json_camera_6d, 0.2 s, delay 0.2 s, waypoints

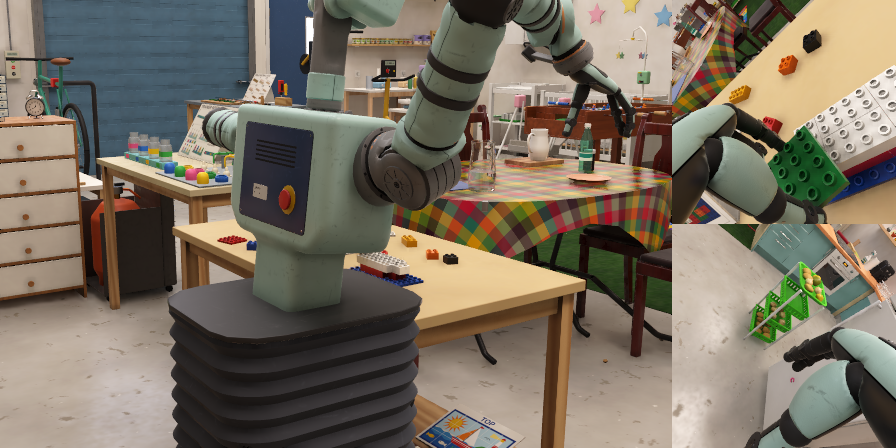R 430 -154 1342, 0 98 21, 99 -3 15, 81, tips 13 -10 103, 18 89 104, 3 90 105. L 55 45 2076, -1 98 21, -64 15 -76, 39, tips 12 -4 106, 12 -74 106, 5 -37 53. Base. Camera 563, 0 -98 -21
{"right": {"position": [0.430, -0.154, 1.342], "rotation": [-0.148, -0.206, 0.967, 0.989, -0.029, 0.146], "gripper": 0.081, "thumb": [0.013, -0.010, 0.103], "index": [0.018, 0.089, 0.104], "middle": [0.003, 0.090, 0.105]}, "left": {"position": [0.055, 0.045, 2.076], "rotation": [0.772, 0.142, -0.620, -0.636, 0.154, -0.756], "gripper": 0.039, "thumb": [0.012, -0.004, 0.106], "index": [0.012, -0.074, 0.106], "middle": [0.005, -0.037, 0.053]}, "base": [0.000, 0.000, 0.000]}

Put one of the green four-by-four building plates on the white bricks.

{"right": {"position": [0.430, -0.154, 1.341], "rotation": [-0.151, -0.210, 0.966, 0.989, -0.028, 0.149], "gripper": 0.081, "thumb": [0.013, -0.010, 0.103], "index": [0.018, 0.089, 0.104], "middle": [0.003, 0.090, 0.105]}, "left": {"position": [0.122, 0.060, 2.039], "rotation": [0.592, 0.169, -0.788, -0.806, 0.123, -0.579], "gripper": 0.024, "thumb": [0.013, -0.023, 0.105], "index": [0.014, -0.055, 0.106], "middle": [0.005, -0.037, 0.053]}, "base": [0.000, -0.001, -0.001]}
